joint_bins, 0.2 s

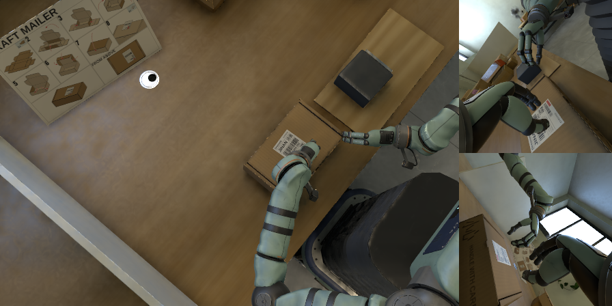R joints 25 56 -68 137 119 55 -124, 371 -79 150, 69 26 -68, 45 58 68, 21, tips 13 22 105, 18 56 105, 3 56 105. L joints 52 41 -50 107 95 -75 -3, 428 38 132, 4 0 -100, -7 100 0, 27, tips 12 -19 104, 17 -59 106, 4 -59 105. Torso joints 256. Base. Camera 417 378 1422, 13 -17 -98, -77 -64 0

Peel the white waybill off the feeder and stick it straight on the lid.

128 128 128 128 128 128 128 67 128 128 128 128 128 128 128 128 128 123 150 141 139 148 122 120 87 128 128 128 128 128 128 128 128 128 128 128 128 128
